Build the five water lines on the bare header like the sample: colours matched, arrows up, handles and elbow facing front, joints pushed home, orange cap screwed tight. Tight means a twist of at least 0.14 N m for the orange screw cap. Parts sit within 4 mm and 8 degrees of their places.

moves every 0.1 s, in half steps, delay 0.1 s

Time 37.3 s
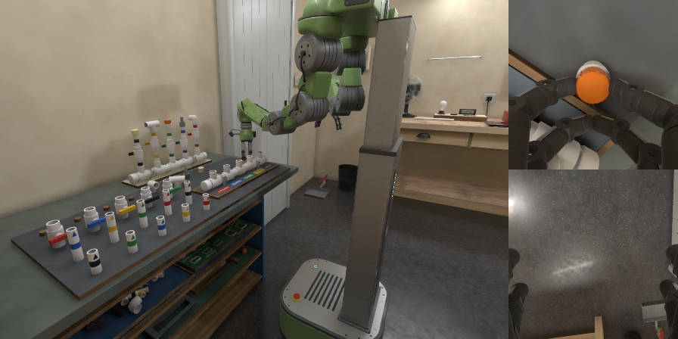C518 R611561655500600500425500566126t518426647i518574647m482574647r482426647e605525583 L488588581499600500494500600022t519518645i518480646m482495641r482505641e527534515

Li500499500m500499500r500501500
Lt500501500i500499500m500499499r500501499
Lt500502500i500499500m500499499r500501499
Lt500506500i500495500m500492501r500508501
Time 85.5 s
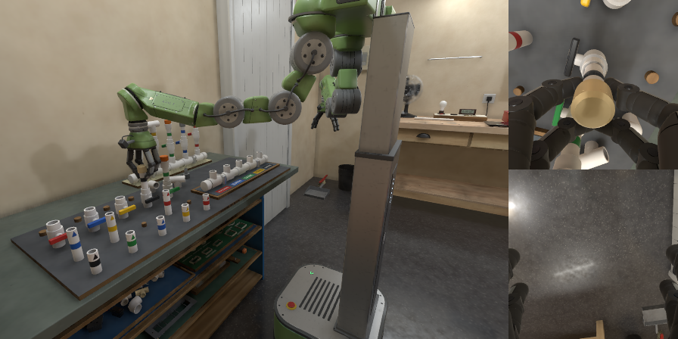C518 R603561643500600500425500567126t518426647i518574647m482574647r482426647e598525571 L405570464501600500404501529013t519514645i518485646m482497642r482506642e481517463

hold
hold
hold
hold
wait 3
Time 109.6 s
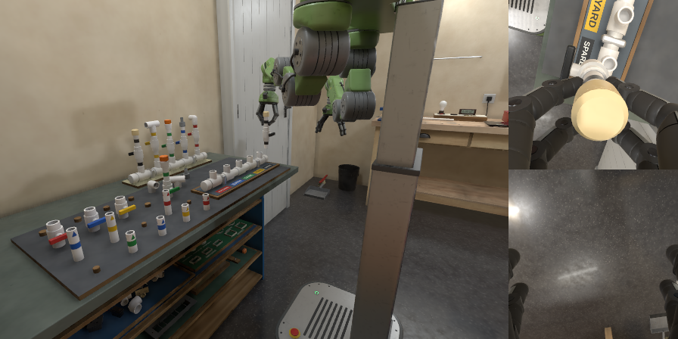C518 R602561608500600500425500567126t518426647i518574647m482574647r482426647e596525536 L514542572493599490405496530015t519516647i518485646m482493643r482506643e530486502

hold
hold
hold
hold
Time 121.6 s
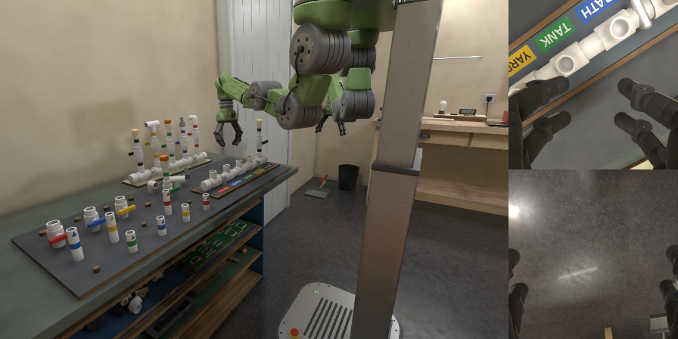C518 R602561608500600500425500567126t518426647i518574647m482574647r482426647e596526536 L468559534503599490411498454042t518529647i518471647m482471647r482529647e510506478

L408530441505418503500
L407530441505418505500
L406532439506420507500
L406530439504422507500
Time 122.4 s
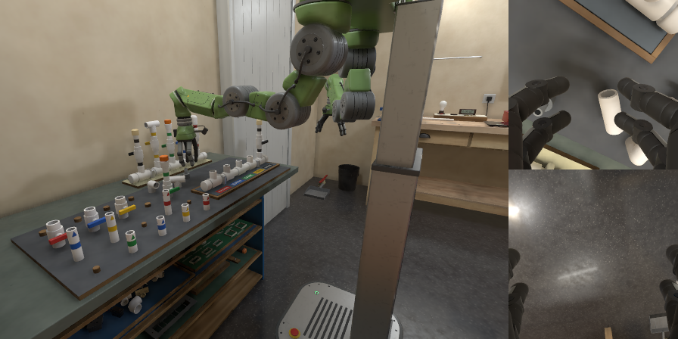C518 R602561608500600500425500567126t518426647i518574647m482574647r482426647e597526536 L428573511503600499503499400043t518529647i518470647m482471647r482529647e491510466

L443518463501470506500
L470508481501486504500
hold
L502496500500500502500
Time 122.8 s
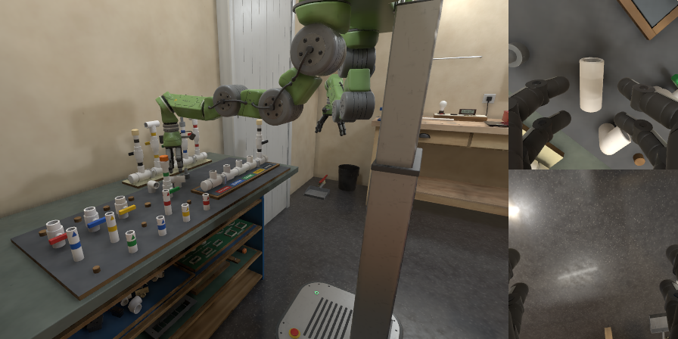C518 R602561608500600500425500567126t518426647i518574647m482574647r482426647e597526536 L418576504501600500522500402043t518529647i518470647m482471647r482529647e484509463

hold
L502502500
L500522500
L498544500
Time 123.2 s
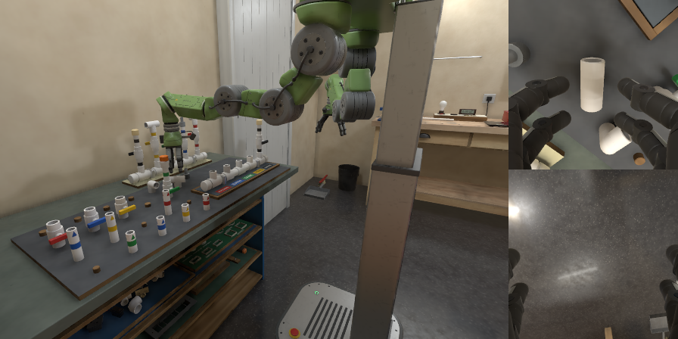C518 R602561608500600500425500567126t518426647i518574647m482574647r482426647e597526536 L418577505500600500522500402043t518529647i518470647m482471647r482529647e484509463

L500554498
L500548498
L501528498
hold
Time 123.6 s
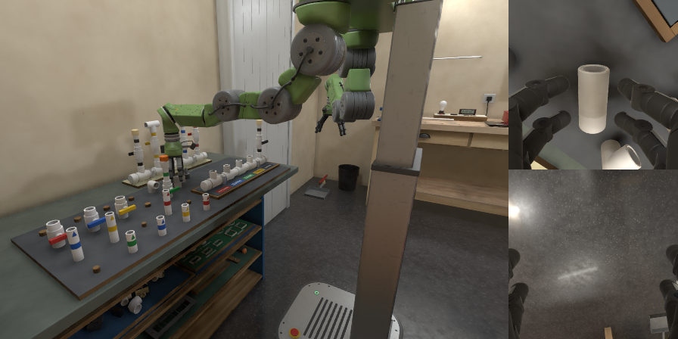C518 R602561608500600500425500567126t518426647i518574647m482574647r482426647e597526536 L418587505501600500522500402043t518529647i518470647m482471647r482529647e483513464

hold
hold
hold
hold
L500500500
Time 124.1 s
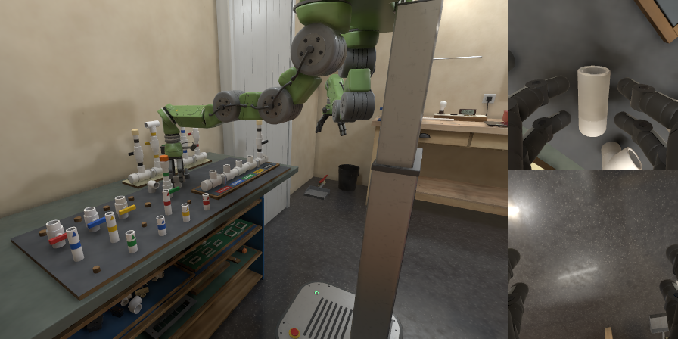C518 R602561608500600500425500567126t518426647i518574647m482574647r482426647e597526536 L418588505500600500522500402043t518529647i518470647m482471647r482529647e483513464

hold
L502498500
hold
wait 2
L501500496t500494500i500506500m500506500r500494500
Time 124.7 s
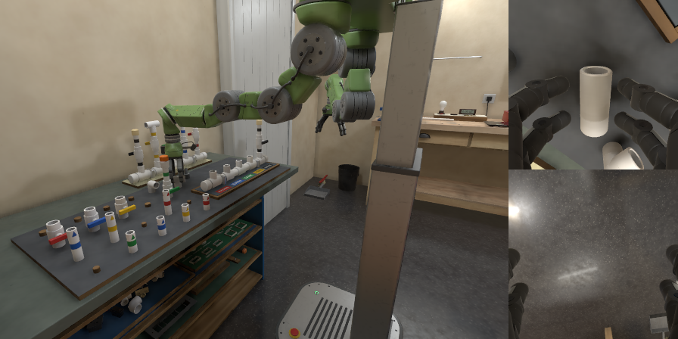C518 R602561608500600500425500567126t518426647i518574647m482574647r482426647e597526536 L418588505500600500522500402043t518529647i518470647m482471647r482529647e483513464

L500500494t500488500i500512500m500511500r500489500
Lt500487500i500513500m500512500r500488500
Lt500495498i500507498m500507498r500493498
Lt500485493i500523490m500522491r500479491
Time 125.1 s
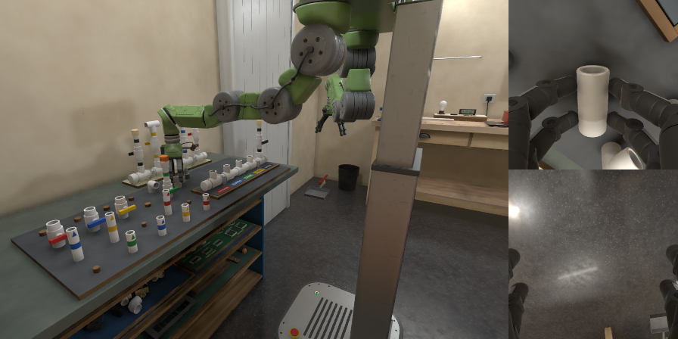C518 R602561608500600500425500567126t518426647i518574647m482574647r482426647e597526536 L418588505500600500522500402025t518519648i518479648m482479647r482520647e483513464

Lt500473486i500538479m500537480r500463480
Lt500467481i500545471m500544472r500456472
Lt500467481i500545470m500544471r500456471
hold
Lr500457472
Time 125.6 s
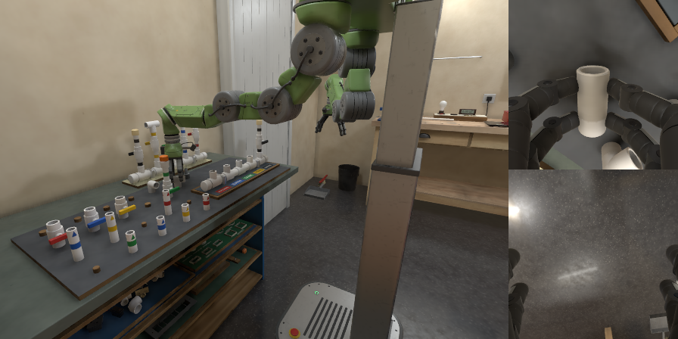C518 R602561608500600500425500567126t518426647i518574647m482574647r482426647e597526536 L418588505500600500522500402020t518517645i518481646m482481646r482518645e483513464

hold
L501496498
L501484498
L501468498
L501446498
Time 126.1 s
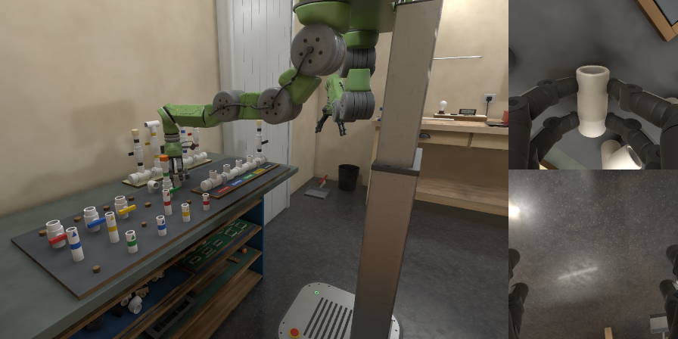C518 R602561608500600500425500567126t518426647i518574647m482574647r482426647e597526536 L418587505500600500522500402020t518517645i518481646m482481646r482518645e483513464

L503428497
L503404495
L508388490500502500500
L526394471500514498500
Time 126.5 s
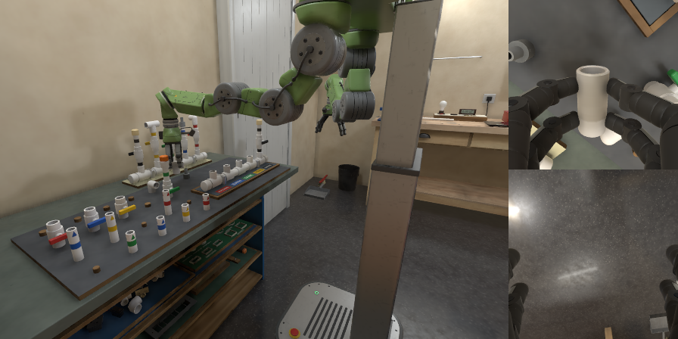C518 R602561608500600500425500567126t518426647i518574647m482574647r482426647e597526536 L418570504499600500522500402020t518517645i518481646m482481646r482518645e484507463

L547414449500528498500
L561452433500552498500
L568488427500572498500
L564512428497582497500
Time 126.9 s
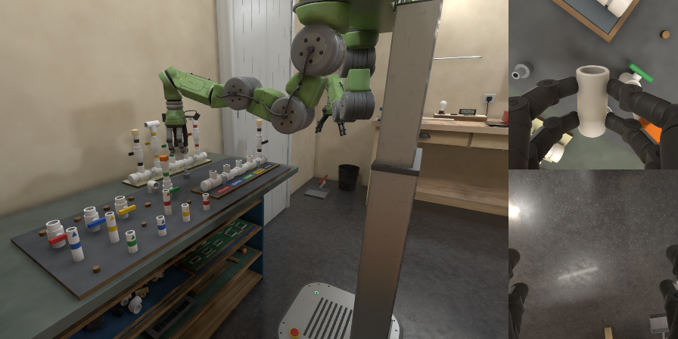C518 R602561608500600500425500567126t518426647i518574647m482574647r482426647e597526536 L428555494499600501495501400020t518517645i518481646m482481646r482518645e493503456

L555518432497584497500
L545520433498584499500
L538520432498584499500
L529518429498584499500
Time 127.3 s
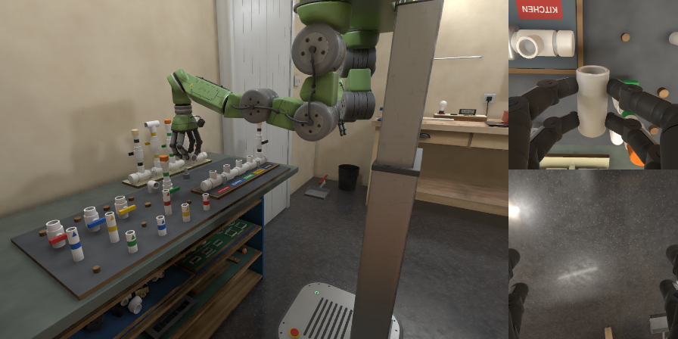C518 R602561608500600500425500567126t518426647i518574647m482574647r482426647e596526536 L438558481499600501440500420020t518517645i518481646m482481646r482518645e505512447

L520518427500584498500
L512518425500584498500
L503518425498584499500
L496518420498584499500
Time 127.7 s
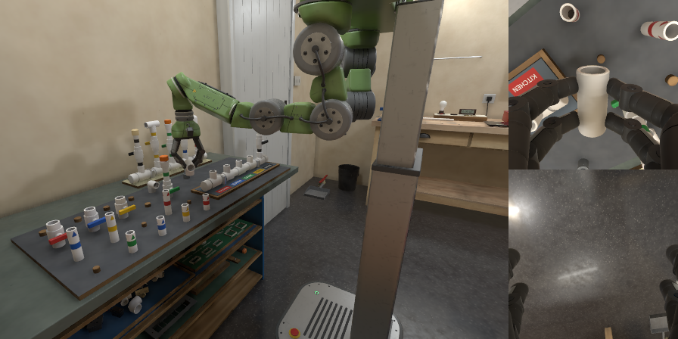C518 R602561608500600500425500567126t518426647i518574647m482574647r482426647e596526536 L442562466499600501405500468020t518517645i518481646m482481646r482518645e511519440

L492518420500582498500
L488518414500582500500t500469482i500546469m500545470
L485518411500580500500
L487516419498566500500e496516478
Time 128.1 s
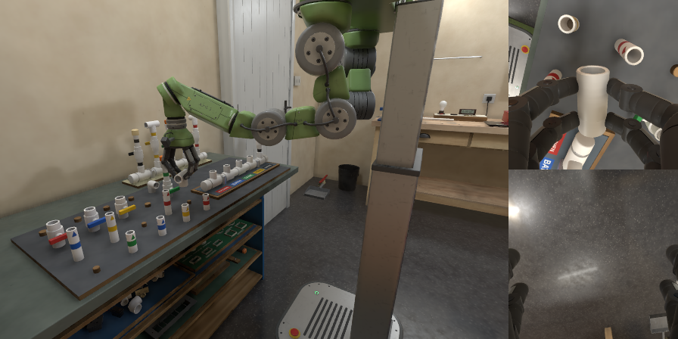C518 R602561608500600500425500567126t518426647i518574647m482574647r482426647e596526536 L440566449500600501404500526020t518517645i518481646m482481646r482518645e512526434

L489512435498548500500
L494508462498526500500
hold
L501498498
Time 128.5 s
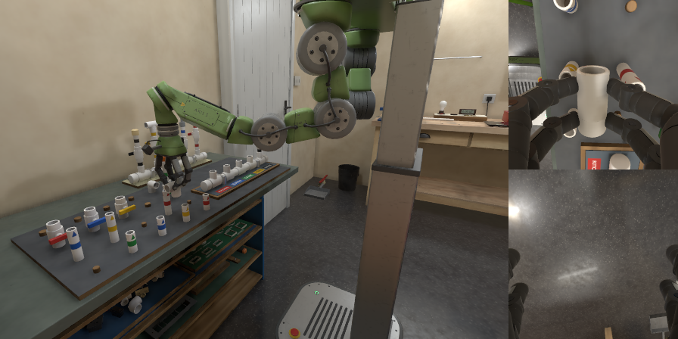C518 R602561608500600500425500567126t518426647i518574647m482574647r482426647e596526536 L438569438501600500416501554020t518517645i518481646m482481646r482518645e511528431

L502496500500500502500
hold
hold
L519502487
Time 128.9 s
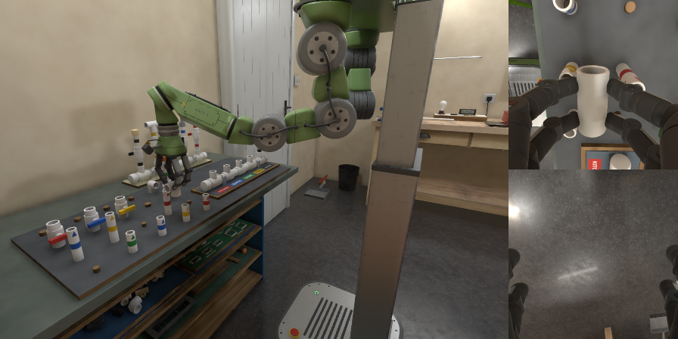C518 R602561608500600500425500567126t518426647i518574647m482574647r482426647e596526536 L438568438500600500416500554020t518517645i518481646m482481646r482518645e511529431

L535506477501502498500
L539514474
L529520478
L517522487
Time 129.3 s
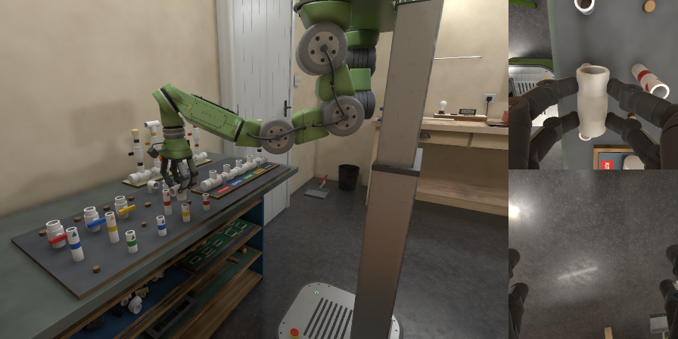C518 R602561608500600500425500567126t518426647i518574647m482574647r482426647e596526536 L444570434500600501416500554020t518517645i518481646m482481646r482518645e516530429

L507518494
L502516500
L500514500
L502514500
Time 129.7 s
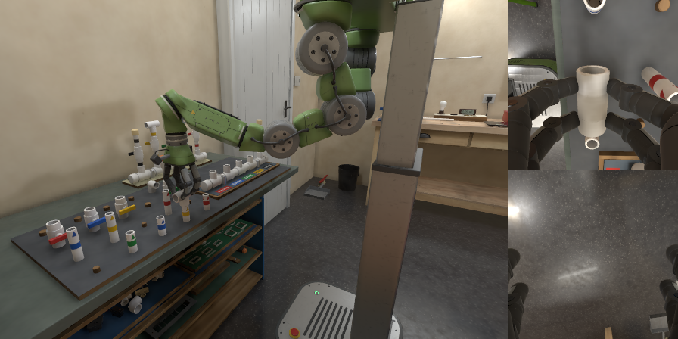C518 R602561608500600500425500567126t518426647i518574647m482574647r482426647e596526536 L445574433501600501416500554020t518517645i518481646m482481646r482518645e518533429

L503512497
L501506498
Lt500469483
hold
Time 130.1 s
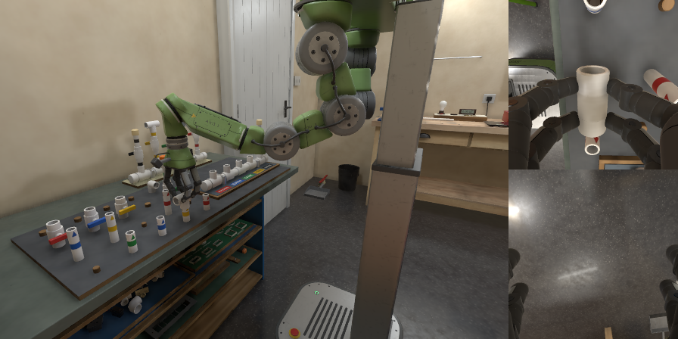C518 R602561608500600500425500567126t518426647i518574647m482574647r482426647e596526536 L445576433501600501416500554020t518517645i518481646m482481646r482518645e519534429

hold
L502508500
L502514500
L501514498
L501512498
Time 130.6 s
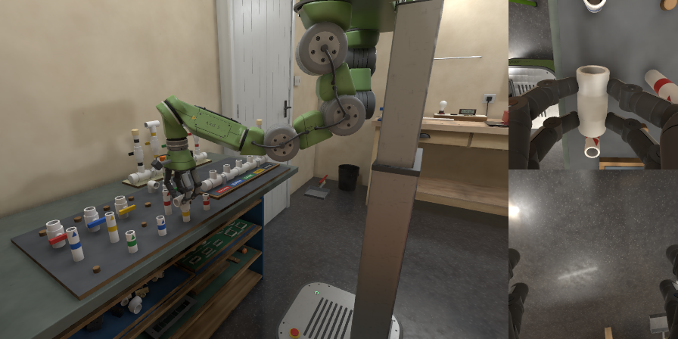C518 R602561608500600500425500567126t518426647i518574647m482574647r482426647e596526536 L445578433501600501416501554020t518517645i518481646m482481646r482518645e519535429

L504514499
L504518499502500500500
L503522497
L503526497
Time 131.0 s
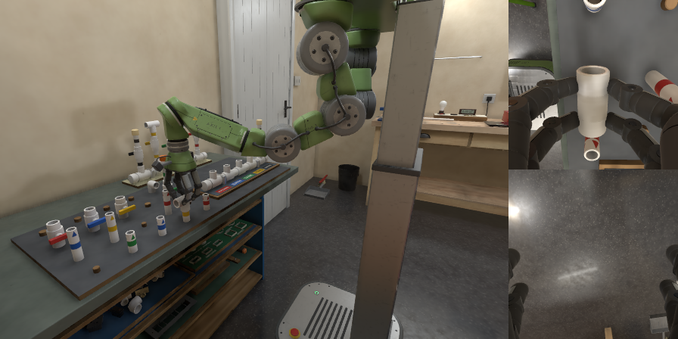C518 R603561608500600500425500567126t518426647i518574647m482574647r482426647e596526536 L445579433500600501416500554020t518517645i518481646m482481645r482518645e519536429

L506530499t500468481i500545470m500544471r500456471
L505534497
L505534497
hold
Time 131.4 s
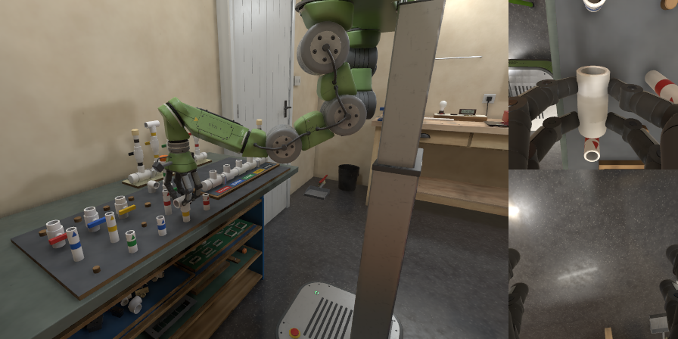C518 R603561608500600500425500567126t518426647i518574647m482574647r482426647e596526536 L445579433499600501416499554020t518517645i518481645m482482645r482518645e519537429

hold
L501516498
L500498498
L498486499
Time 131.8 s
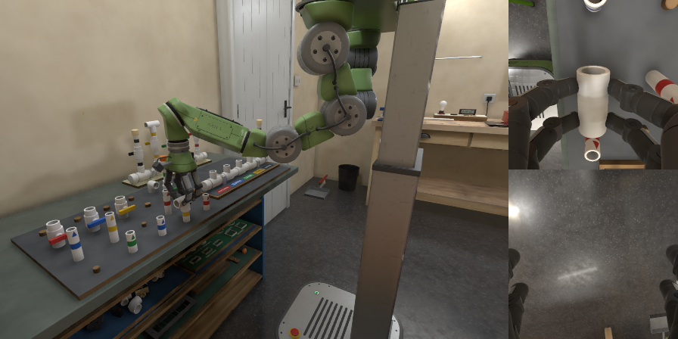C518 R603561608500600500425500567126t518426647i518574647m482574647r482426647e596526536 L445579433500600501416499554020t518517645i518481645m482482645r482518645e519537429

L496472499
L479458499
L454452499
L424454501
